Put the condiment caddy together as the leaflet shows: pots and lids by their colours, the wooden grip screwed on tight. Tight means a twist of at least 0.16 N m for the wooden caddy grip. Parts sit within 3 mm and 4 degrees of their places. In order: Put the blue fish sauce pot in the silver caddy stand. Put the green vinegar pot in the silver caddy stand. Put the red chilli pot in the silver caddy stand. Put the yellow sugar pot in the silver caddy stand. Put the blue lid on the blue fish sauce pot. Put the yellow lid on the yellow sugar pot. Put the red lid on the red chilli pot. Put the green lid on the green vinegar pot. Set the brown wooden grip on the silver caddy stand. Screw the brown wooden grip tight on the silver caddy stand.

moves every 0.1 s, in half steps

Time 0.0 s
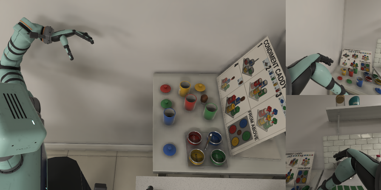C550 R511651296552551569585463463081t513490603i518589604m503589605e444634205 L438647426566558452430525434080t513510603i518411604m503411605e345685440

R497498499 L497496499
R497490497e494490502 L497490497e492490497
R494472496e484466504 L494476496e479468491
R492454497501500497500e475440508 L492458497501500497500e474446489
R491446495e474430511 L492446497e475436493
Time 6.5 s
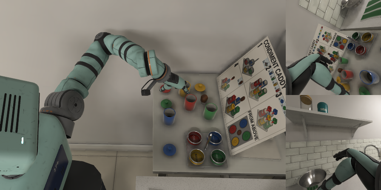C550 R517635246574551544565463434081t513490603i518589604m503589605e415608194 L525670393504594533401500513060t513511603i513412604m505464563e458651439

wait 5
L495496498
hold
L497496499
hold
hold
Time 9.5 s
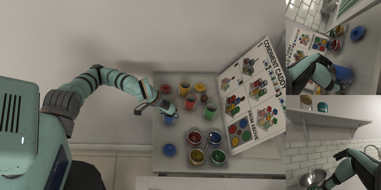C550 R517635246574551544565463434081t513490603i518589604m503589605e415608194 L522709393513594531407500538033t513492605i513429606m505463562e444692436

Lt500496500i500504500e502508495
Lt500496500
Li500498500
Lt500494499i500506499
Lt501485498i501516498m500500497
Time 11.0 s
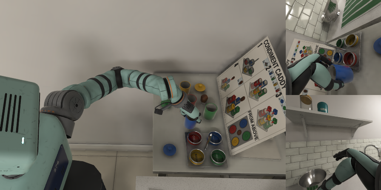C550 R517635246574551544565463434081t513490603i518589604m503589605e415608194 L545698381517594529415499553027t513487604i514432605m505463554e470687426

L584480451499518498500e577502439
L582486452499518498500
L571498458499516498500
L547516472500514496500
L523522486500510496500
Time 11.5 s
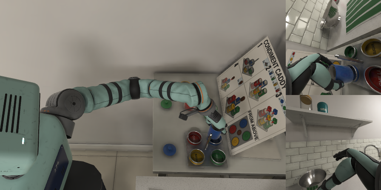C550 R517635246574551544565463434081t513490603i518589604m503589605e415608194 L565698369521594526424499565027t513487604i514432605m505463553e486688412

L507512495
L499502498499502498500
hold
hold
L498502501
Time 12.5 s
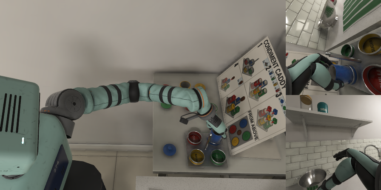C550 R517635246574551544565463434081t513490603i518589604m503589605e415608194 L566704369523594525426500567027t513487604i514432605m505463553e484691411

L497516499
L497514499
hold
hold
hold
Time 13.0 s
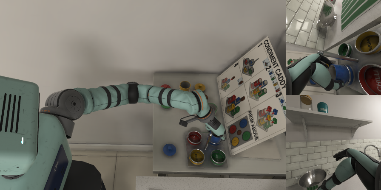C550 R517635246574551544565463434081t513490603i518589604m503589605e415608194 L566707369523594525426500567028t513487604i513432605m505462552e483693411

Lt502481496i501519496
L498496501t501493499i500507499
Lt500501500i500499500
Lt500501500i501499500
Lt500502500i501498500
L497492499t500502500i500498500
L497468499t500507500i500495500m500500502
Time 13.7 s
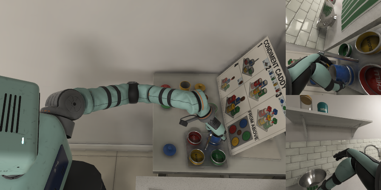C550 R517635246574551544565463434081t513490603i518589604m503589605e415608194 L566706369523594525426500567033t513491604i513429605m505462552e483693411

L498442505t500506500m500501505
L498434527502500499500t499504500i499498500e511470511
L498438553t499501500i499501500m500500505
L497460579m500500505
L498480596501500497500t500499500
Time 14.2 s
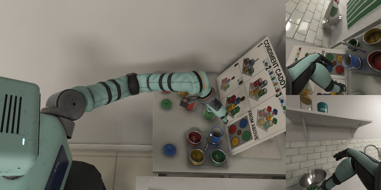C550 R517635246574551544565463434081t513490603i518589604m503589605e415608194 L566693382523594526426500567038t512496604i512426605m505463560e484685416

L498494602m500501503
L499500593
L499518561502498499500m500500501e482512509
L499532529
L497524510
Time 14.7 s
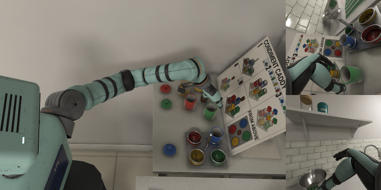C550 R517635246574551544565463434081t513490603i518589604m503589605e415608194 L567698400524593526426500567037t513495604i512427605m505463562e477686422

L497506499502500499500
L497498497
hold
L497500499
L497520499
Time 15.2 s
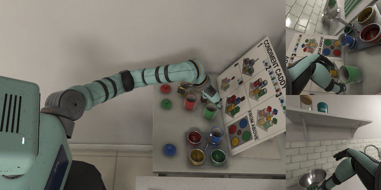C550 R517635246574551544565463434081t513490603i518589604m503589605e415608194 L567699400524593527426500567037t513495604i512427605m505463562e476687422

L497540499
L497544499
L498540501t500498500i500503500
L497524499t500495500i500505500
Li500505500
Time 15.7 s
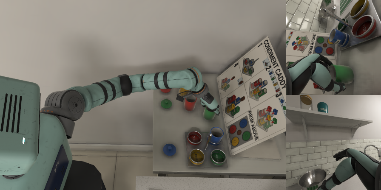C550 R517635246574551544565463434081t513490603i518589604m503589605e415608194 L567709400524593527426500567033t513492604i512430605m505463562e474692421

L497498499t500496500i500505500
Lt500496500i500505500
Lt500501500i500501500
Lt500491499i501509499m500500499
Lt501481497i502518497m500500497
Lt502475495i503524495
Lm500500497
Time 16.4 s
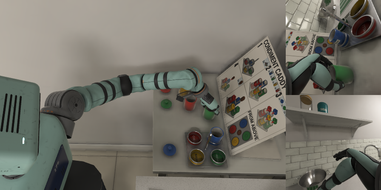C550 R517635246574551544565463434081t513490603i518589604m503589605e415608194 L567709400524593527426500567028t513489604i513433605m505463560e474692421

L499490498t502474495i503526494m500500497
L501464493
L504434483i502525494m500500497
L511422463
L521424440
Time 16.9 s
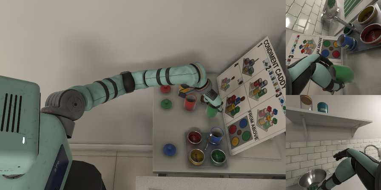C550 R517635246574551544565463434081t513490603i518589604m503589605e415608194 L568698396524593527426500567028t513489605i513434605m505463556e479686420

L526436420t502474494m500500498e559472454
L525452408e558480446
L516460401e550482447
L502460400m500499498e543484452
L483462401e535486458
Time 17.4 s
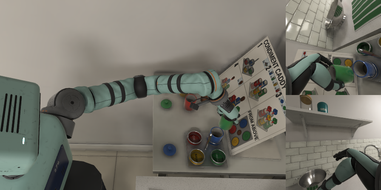C550 R517635246574551544565463434081t513490603i518589604m503589605e415608194 L573685371524593527426499567028t513489604i513434605m505463554e493680407

L472472404
L470502415
L471540428
L479564453
L487572479
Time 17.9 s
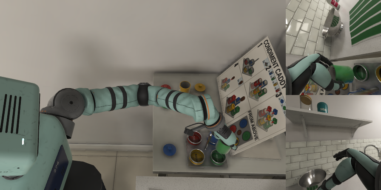C550 R517635246574551544565463434081t513490603i518589604m503589605e415608194 L567691350524593527426500567028t513489604i513434605m505462552e495684400

L493556494
L497532499
L498514501
hold
hold
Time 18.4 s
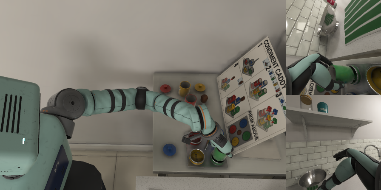C550 R517635246574551544565463434081t513490603i518589604m503589605e415608194 L566700349524593527426500567028t513489604i513434605m505462552e493689401

hold
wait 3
Lt503474494
hold
hold
L498500501
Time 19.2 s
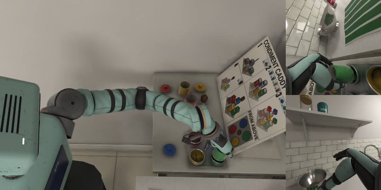C550 R517635246574551544565463434081t513490603i518589604m503589605e415608194 L566700349524593527426500567028t514489605i513434605m505462552e493689401

L498506501
L498510501
L498512501
L498516501
L498520501
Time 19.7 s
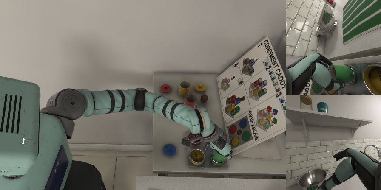C550 R517635246574551544565463434081t513490603i518589604m503589605e415608194 L566705349524593527426500567028t514489605i513434605m505462552e491691401

L496518502
L496514502
hold
hold
Lt501480496i501519496
L498496501t500493499i500507499
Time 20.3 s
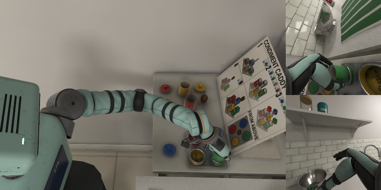C550 R517635246574551544565463434081t513490603i518589604m503589605e415608194 L566707349524593527426500567028t514489604i513434605m505462552e490693401

Lt500501500i500499500
Lt500501500i501499500
Lt500501500i501498500
L498490501t500502500i500498500
L498466501t500506500i500495500m500500502
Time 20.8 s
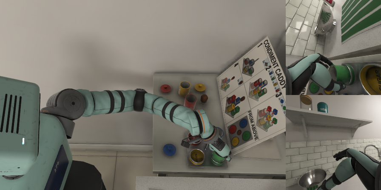C550 R517635246574551544565463434081t513490603i518589604m503589605e415608194 L566706349524593527426500567033t514492604i513430605m505462552e491692401

L498438501i500495500m500501505e519474492
L497416499t499503500i500497500
L498400501t499500500m500500505
L497398508m500500505
L491406521499500503500
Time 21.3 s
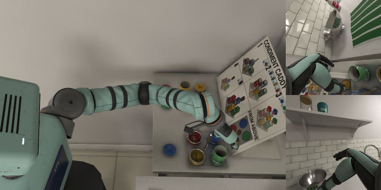C550 R517635246574551544565463434081t513490603i518589604m503589605e415608194 L566682350524593527426500567038t513496604i513426605m505463560e496681400

L481438549m500500503
L473474578
L469504595e455516559
L468520597498500501500
L469526595
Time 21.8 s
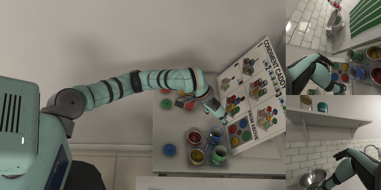C550 R517635246574551544565463434081t513490603i518589604m503589605e415608194 L559680372524594525426501567038t513495604i513426605m505463562e488679414

L469526593
L469524593e441520546
L469524593e442520539
L469524593e442518537
L468526591501500502500e443518530
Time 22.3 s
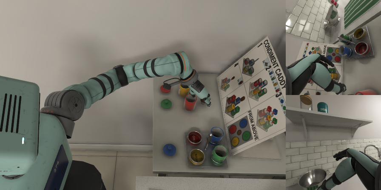C550 R517635246574551544565463434081t513490603i518589604m503589605e415608194 L551687398524594525426501568038t513495604i513426605m505463562e471684427

L470530586e448522521
L474536575
L484540550501498502500
L491536525
L495522509
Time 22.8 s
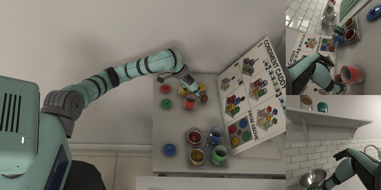C550 R517635246574551544565463434081t513490603i518589604m503589605e415608194 L547697413523594525426500567038t513495604i513426605m505463562e460691431

hold
hold
hold
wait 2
L499496498
hold
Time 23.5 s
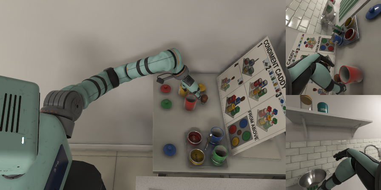C550 R517635246574551544565463434081t513490603i518589604m503589605e415608194 L547698412523594525426500567038t513495604i513426605m505463562e459691431

hold
hold
L497520499
L496544500
L497546499
L497540499t500498500i500503500e493532483
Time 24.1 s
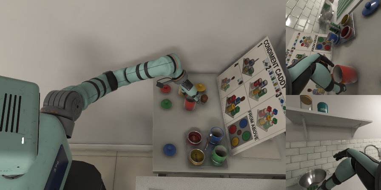C550 R517635246574551544565463434081t513490603i518589604m503589605e415608194 L547705412523594525426500567038t513495604i513426605m505463562e457696429

L497524499t500495500i500506500
hold
L497498499t500496500i500505500
Lt500496500i500502500
Lt500497500i500504500
Lt501488499i501513499m500500498
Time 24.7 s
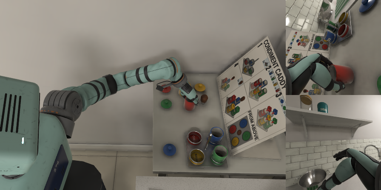C550 R517635246574551544565463434081t513490603i518589604m503589605e415608194 L547709412523594525426500567031t513491605i513432605m505463562e457699427

Lt502479497i502522496m500500497
Lt502476496i503524495
Lt502474495i503525494m500500497
L498494496500502500500
L498474484500512500500m500500497
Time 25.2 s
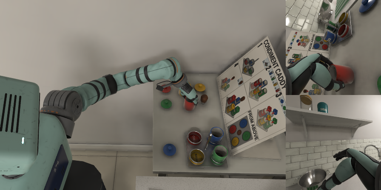C550 R517635246574551544565463434081t513490603i518589604m503589605e415608194 L547709412523594525426500568028t513489605i514434605m505463558e457698427

L496454465500524500500i501525493
L498456436500532500500
L497468413500536500500t502474494m500500498
L498476399499536498500e539498480
L498480395497536499500e545502473
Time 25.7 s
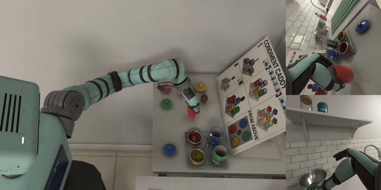C550 R517635246574551544565463434081t513490603i518589604m503589605e415608194 L547700394529594518448499586028t513489605i512434605m505463555e464694427

L496484396498536501500i503525494m500500498e546500470
L497486402500536500500e545498469
L498496421498532501500e535504470
L497508445498524501500
L498506473497514499500
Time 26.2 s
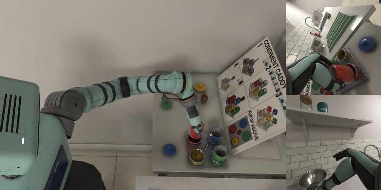C550 R517635246574551544565463434081t513490603i518589604m503589605e415608194 L546700370533594509476499597028t513489605i513434605m505463553e474694419

hold
L497496499
hold
L497498499
L498502501
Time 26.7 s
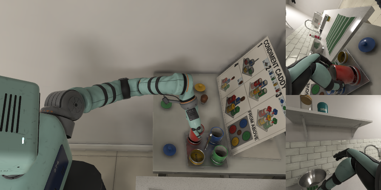C550 R517635246574551544565463434081t513490603i518589604m503589605e415608194 L546700369533594507478500598028t513489605i513434605m505463553e474695419

L498506501
L496510502
L496512502
L497516499
L497520499
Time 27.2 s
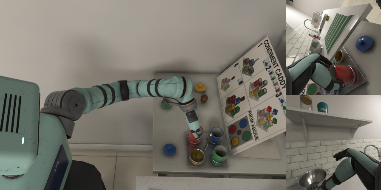C550 R517635246574551544565463434081t513490603i518589604m503589605e415608194 L546705369533594507478500598028t513489605i513434605m505463553e473697418

L497518499
L498512501
L498504501
hold
L497498499
hold
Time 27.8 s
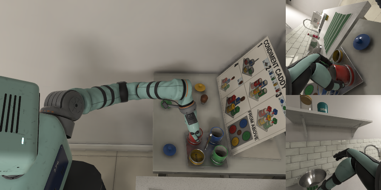C550 R517635246574551544565463434081t513490603i518589604m503589605e415608194 L546707369533594507478500598028t513489604i513434605m505463553e472699417

Lt500481497i502520496m500499500
Lt500493499i500507499m500499500
L498496501t500501500i500499500m500501500
Li500499500m500501500
Lt500501500i500498500
Lt500502500i500498500
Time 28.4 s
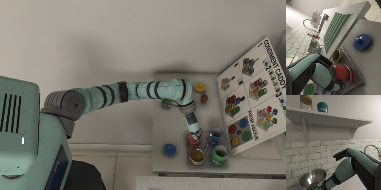C550 R517635246574551544565463434081t513490603i518589604m503589605e415608194 L546707370533594507478500598032t513492604i513431605m505463553e472699417

L498492501t500506500i500495500m500500501
L497468499500494500500t500505500i500495500m500500505
L499442503500488500500t500503500i500497500e516470508
L498426520500482500500t499500500m500500505e514458518
L495422541500476500500t500499500m500500505e504450531
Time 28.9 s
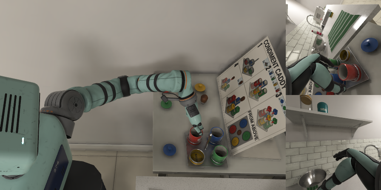C550 R517635246574551544565463434081t513490603i518589604m503589605e415608194 L546695373532594511467500595038t513496604i512426605m505463559e474693420

L493448568500474500500e482464535
L491476590500476500500m500500503e464482534
L491492601500478500500e458492530
L492500603500480500500e459498527
L491502601500480500500e462498522
